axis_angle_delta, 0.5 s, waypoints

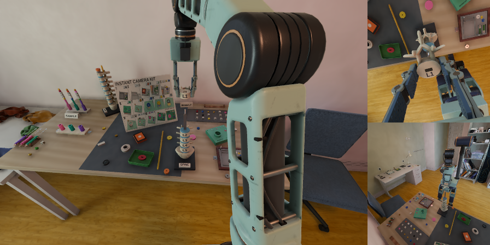R 524 117 440, -1 0 -100, -4 -100 0, 44. Base. Camera 6 133 702, 77 -2 -63, -2 -100 0

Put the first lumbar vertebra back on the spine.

position: 0.1 0.0 -12.1; rotation: -0.03 0.24 0.97 0.6; gripper: 3.9
